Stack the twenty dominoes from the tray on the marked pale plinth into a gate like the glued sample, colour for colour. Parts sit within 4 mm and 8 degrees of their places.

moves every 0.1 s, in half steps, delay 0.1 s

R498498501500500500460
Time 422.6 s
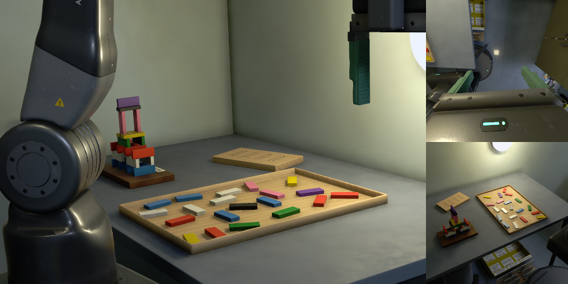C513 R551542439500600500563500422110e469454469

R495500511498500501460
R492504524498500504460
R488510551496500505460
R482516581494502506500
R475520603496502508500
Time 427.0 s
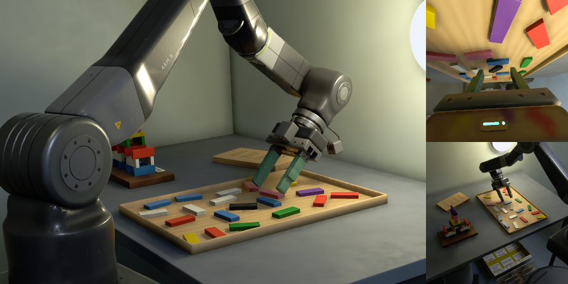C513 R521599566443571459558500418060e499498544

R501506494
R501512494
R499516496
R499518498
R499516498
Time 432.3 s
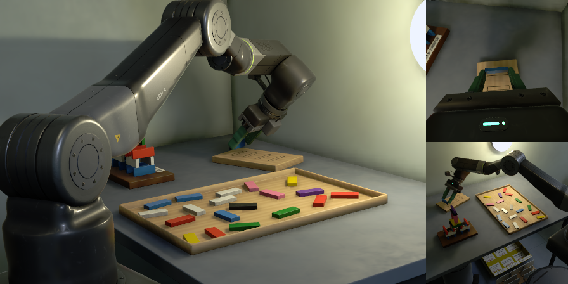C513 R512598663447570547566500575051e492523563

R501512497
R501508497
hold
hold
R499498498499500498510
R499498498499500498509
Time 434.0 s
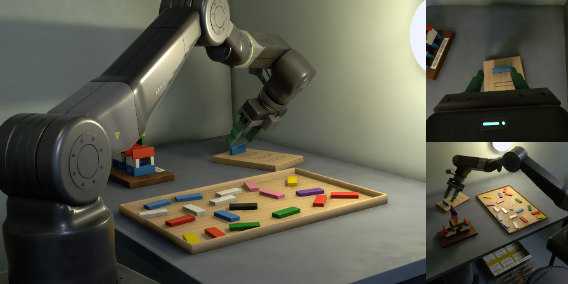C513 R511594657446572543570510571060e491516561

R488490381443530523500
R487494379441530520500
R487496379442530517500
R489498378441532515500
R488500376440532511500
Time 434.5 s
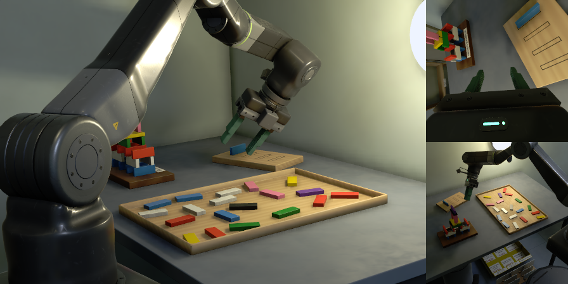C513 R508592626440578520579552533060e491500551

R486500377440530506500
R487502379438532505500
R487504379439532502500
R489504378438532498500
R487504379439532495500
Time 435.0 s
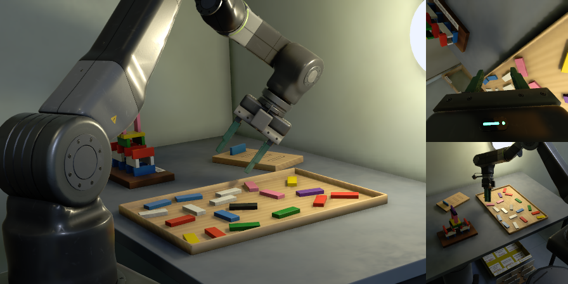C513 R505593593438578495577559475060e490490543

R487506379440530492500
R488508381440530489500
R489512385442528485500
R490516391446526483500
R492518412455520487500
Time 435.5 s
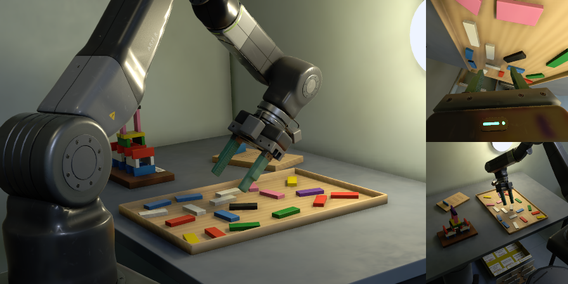C513 R503595564440575472567529432060e489484537

R494518437469514489500
R497518466484506494500
R498512487493502497500
R499506496
hold
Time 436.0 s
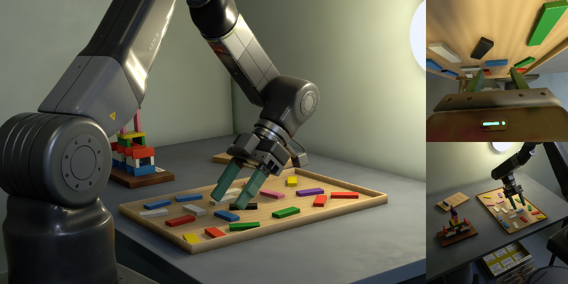C513 R501600547442570459558500418060e490484536

hold
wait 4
R499506498
R499514498
R499516498
R500514500502502499500
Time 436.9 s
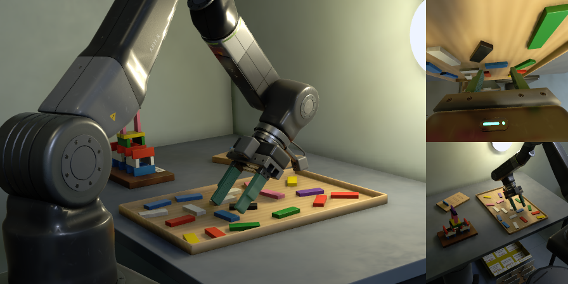C513 R501601547442570459558500419060e491486537

R500510500
R499504498
hold
R499500498
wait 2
R499498498500500500486
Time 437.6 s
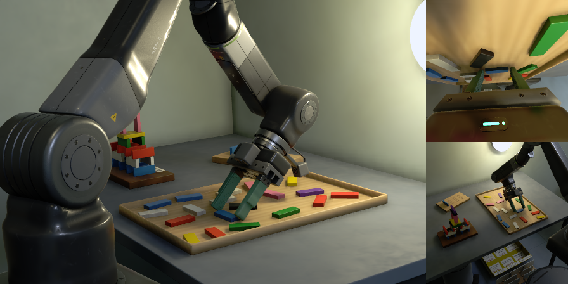C513 R501604547442571460557500418060e492487538

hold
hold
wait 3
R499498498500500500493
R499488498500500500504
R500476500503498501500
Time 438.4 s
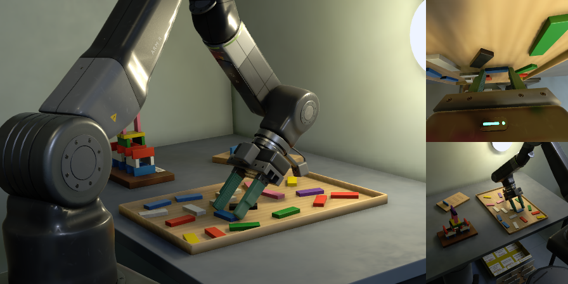C513 R501604547442571459557500418051e492487538

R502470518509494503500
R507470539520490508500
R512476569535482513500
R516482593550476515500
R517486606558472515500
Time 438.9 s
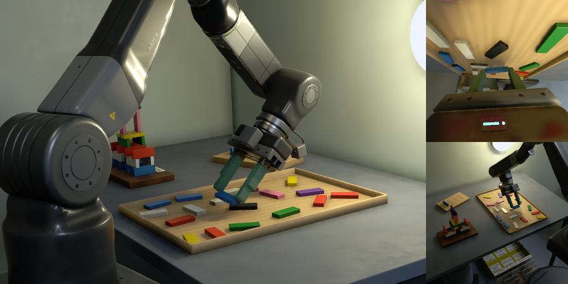C513 R503597556441573466564516425051e490484537

R518490610559470514500
R517492613562468510500
R517494613562468507500
R519494612563468504500
R519496612562466500500
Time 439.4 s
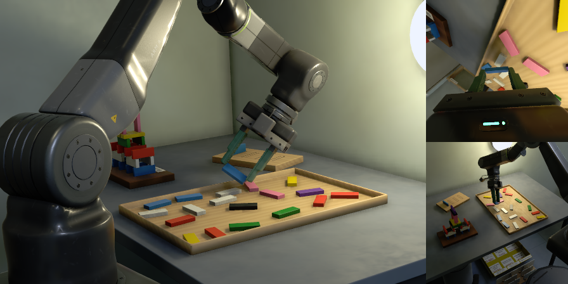C513 R507595583439578488575553461051e491490542

R519496612562466495500
R519498612560468494500
R519498612561468491500
R520500614562468488500
R520502614561468484500
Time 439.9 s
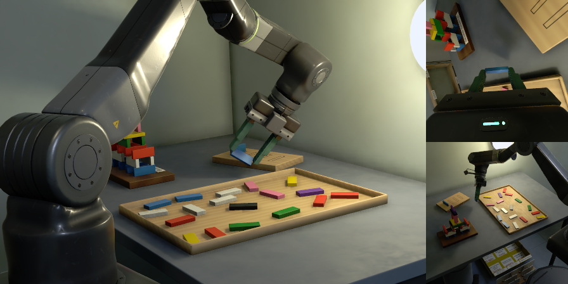C513 R513594618440578515579555526051e493499549

R519504612559470480500
R518504608558472479500
R517508599552474477500
R512512580542480480500
R508514559531486485500
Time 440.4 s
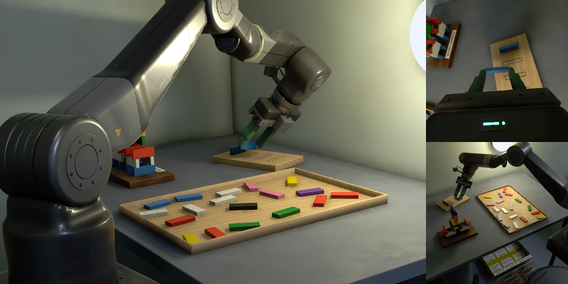C513 R517595648445574539571516569051e495514557

R507514532519492492500
R504512509508498497500
hold
hold
hold
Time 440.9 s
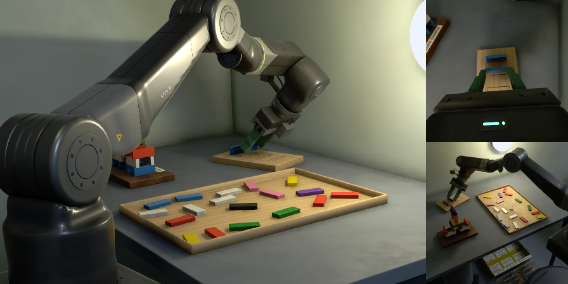C513 R519599656447571547566500575051e496521560

hold
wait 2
R501502497
R502508499
R502510499
R499508498
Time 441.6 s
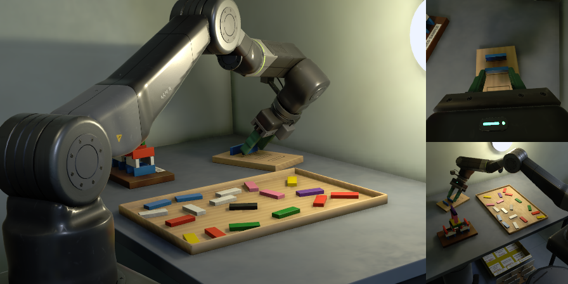C513 R519600656447571547566500575051e496522560

hold
R498500497
hold
hold
R501500497500500500510
R501500497500500500509
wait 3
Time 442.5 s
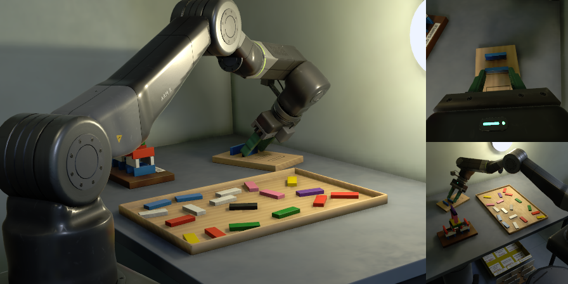C513 R519601656447571547566500575051e496523561

R499498498
R499488498
R499470498
R494462487496506505500
R483466471487520513500
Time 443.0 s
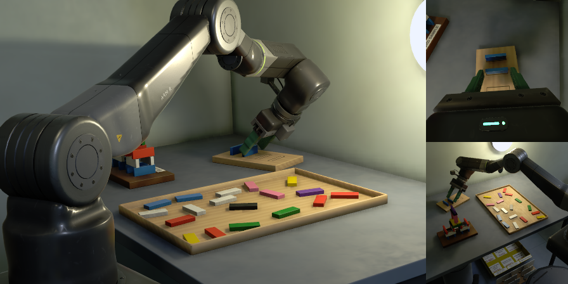C513 R519599657447571547566500575060e496521560

R472472451475538524500
R460480433466552532500
R455488422459558536500
R453492418457560540500
R454496420458562542500
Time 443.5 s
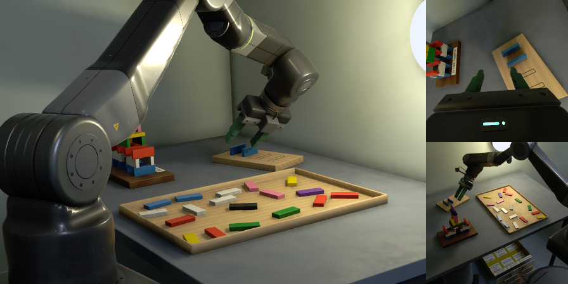C513 R511593642449571549585534541060e491501551

R454498420458562542500
R451498419458562542500
R451498419458562542500
R451498419460562541500
R454500420460562541500
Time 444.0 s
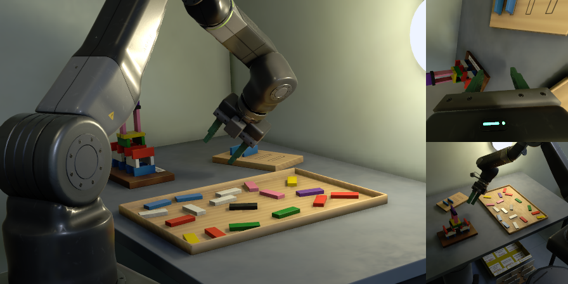C513 R499593623451570551571566477060e484484540

R454502420459562544500
R453502421460562545500
R453504421462562544500
R451504419462562544500
R453506418462562544500
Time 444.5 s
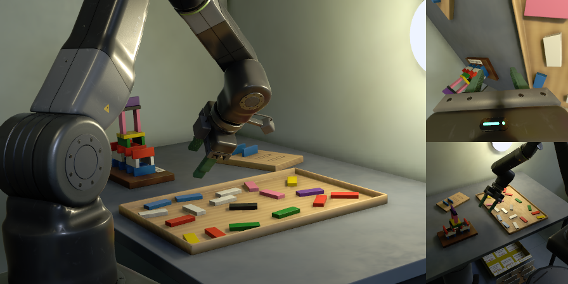C513 R487593601453571553512564424060e479473529

R454506420462562544500
R454510423462560544500
R455512424464558543500
R460516433470550539500
R467518447478538529500
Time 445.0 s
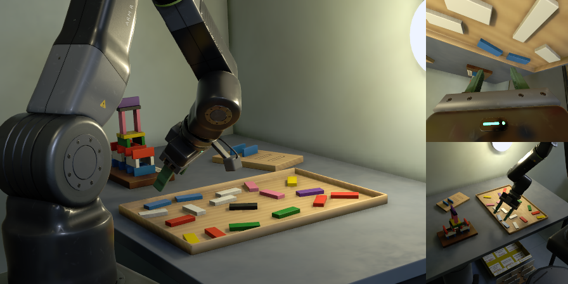C513 R473596577456571554438520424060e475466520

R481518467486526519500
R492514484494512509500
R497508495497502502500
hold
R499500498
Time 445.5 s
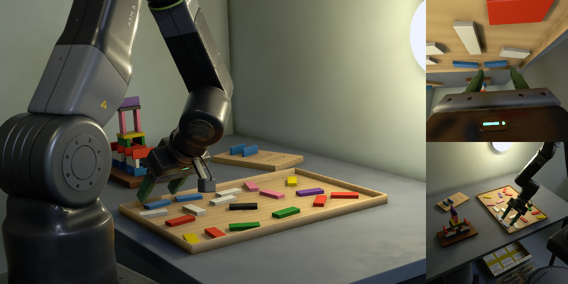C513 R468600569456571555422500438060e477467520

hold
hold
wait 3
R500506500501500502500
R500514500503502501500
R500514500
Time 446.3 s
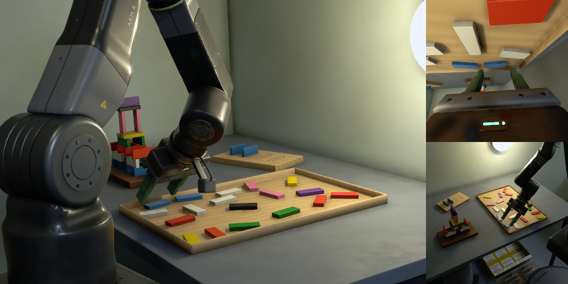C513 R468601569456571555422500437060e477468521

R499510498
R499508498
R500506500
hold
hold
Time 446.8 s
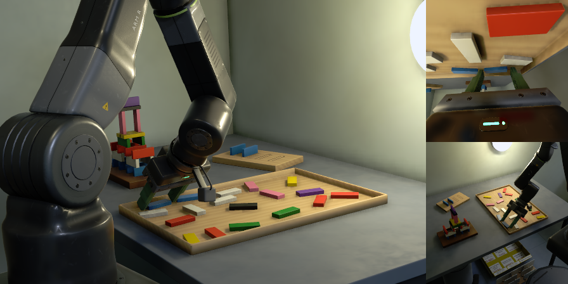C513 R468604570456570556422500438060e480470524

hold
R499498498500500500486
hold
hold
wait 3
R499492498500500500493
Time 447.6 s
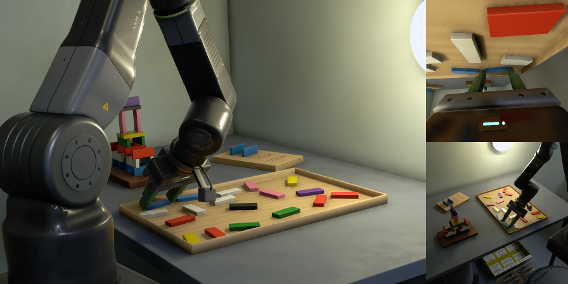C513 R468604570456571556422500438051e480470524

R499482498500500500504
R505472504502494496500
R513466516509484489500
R526466536519468478500
R541472555527452465500
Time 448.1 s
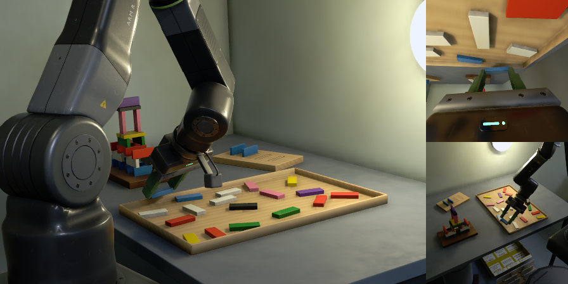C513 R470599571456570555425505434051e476467520

R550478568533442456500
R553484573537438454500
R553488573540436455500
R555490572540436455500
R555492572540438455500
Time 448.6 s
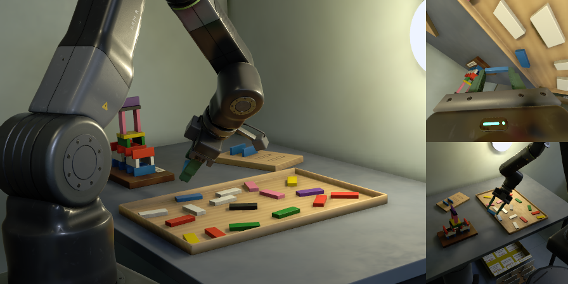C513 R484593592453571553487554417051e478470524

R553494573540438455500
R552494571540436455500
R554496570541436456500
R554496570541438456500
R555498572542438458500
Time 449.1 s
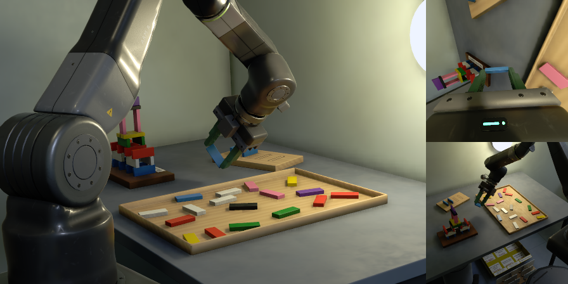C513 R499592612451571550556570456051e484479534

R553500573542436458500
R555502572543436457500
R552502571543438457500
R554504570543438457500
R551508570543438460500
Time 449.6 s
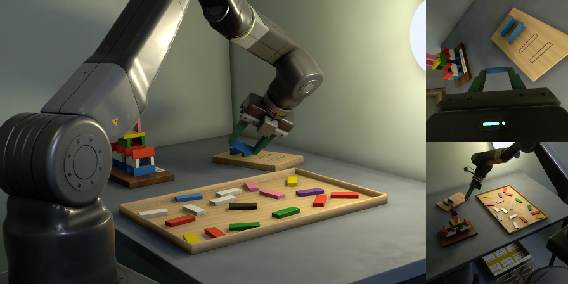C513 R512593631449571548585548519051e492494546

R551512567542440462500
R543514558537450469500
R534518545528462474500
R522516529519474482500
R509512511509488492500
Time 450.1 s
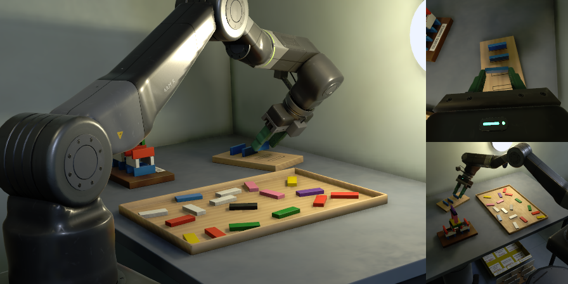C513 R525597648447571547570506571051e499516556

R503506501503498498500
hold
hold
hold
R499498498
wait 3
R501502497
